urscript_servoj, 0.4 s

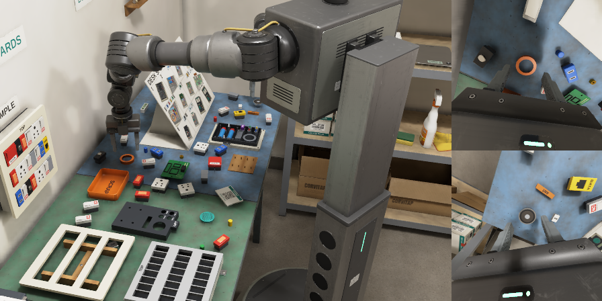R joints 78 28 -109 73 -63 -3 148, 567 -274 69, 0 0 -100, 20 98 0, 58. L joints 83 29 -127 65 -50 10 98, 588 354 57, 0 0 -100, -56 -83 0, 66. Torso joints 882. Base. Camera -729 1071 1045, 61 -55 -56, -66 -75 2
servoj([1.3550, 0.4826, -1.9099, 1.2714, -1.0930, -0.0576, 2.5779]) # right
rq_move(122) # right
servoj([1.4399, 0.5003, -2.2225, 1.1284, -0.8643, 0.1734, 1.7060]) # left
rq_move(103) # left
set_torso([0.882])
set_base([0.000, 0.000, 0.0000])

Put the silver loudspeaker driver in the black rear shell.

servoj([1.3346, 0.4757, -1.9039, 1.2343, -1.0834, -0.0573, 2.5937]) # right
servoj([1.4393, 0.4996, -2.2227, 1.1268, -0.8641, 0.1743, 1.7054]) # left
